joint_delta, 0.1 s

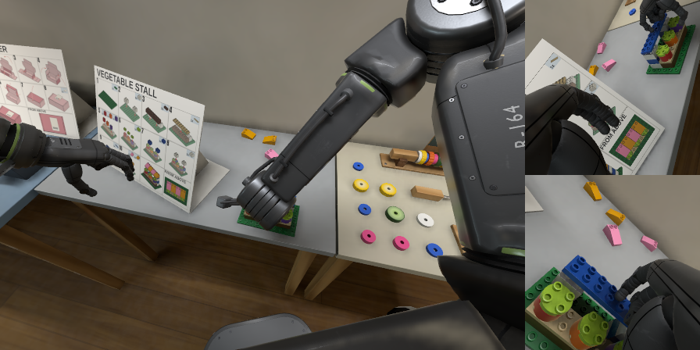R joints 123 12 -131 135 65 -74 148, 391 -73 84, 1 1 -100, 92 -40 0, 42, tips 13 2 99, 12 77 100, 5 36 62, -9 33 54, -18 33 49. L joints 132 77 -124 122 114 -56 -21, 424 238 202, 0 0 -100, -50 87 0, 54, tips 12 -6 104, 20 -73 105, 6 -73 105, -8 -34 55, -18 -33 50. Torso joints 606. Base. Head -10 50. Camera 129 -12 522, 63 -11 -77, -17 -98 0

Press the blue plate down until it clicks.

R479491490495479498515501t500501501i501499501m500500501r500500500l501500500 L500500500499500500499501t500500500i500500500m500500500r500500500l500500500 B500500500
